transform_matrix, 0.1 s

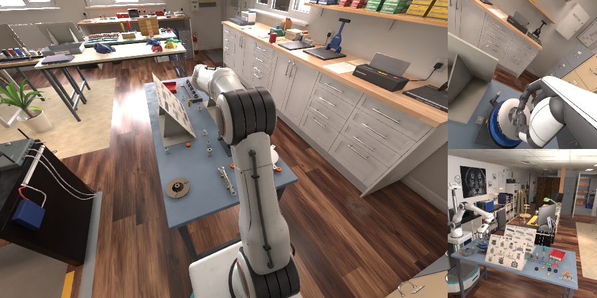R 656 -191 156, 0 -1 -100, -23 -97 1, 0, tips 24 53 155, 34 81 157, 9 64 89, -15 61 79, -31 59 72. Base. Head -22 45. Camera 18 125 689, 66 -27 -71, -37 -93 0
matrix: 0.973 -0.231 0.003 0.656 -0.231 -0.973 -0.013 -0.191 0.006 0.012 -1.000 0.156; gripper: 0.000; thumb: 0.024 0.053 0.155; index: 0.034 0.081 0.157; middle: 0.009 0.064 0.089; ring: -0.015 0.061 0.079; little: -0.031 0.059 0.072
base: 0.000 0.000 0.000
head: -0.384 0.782

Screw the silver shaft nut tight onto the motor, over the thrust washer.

matrix: 0.973 -0.231 0.002 0.655 -0.230 -0.973 -0.010 -0.190 0.004 0.010 -1.000 0.155; gripper: 0.002; thumb: 0.024 0.049 0.155; index: 0.035 0.083 0.157; middle: 0.009 0.064 0.090; ring: -0.015 0.060 0.079; little: -0.030 0.059 0.072
base: 0.000 0.000 -0.001
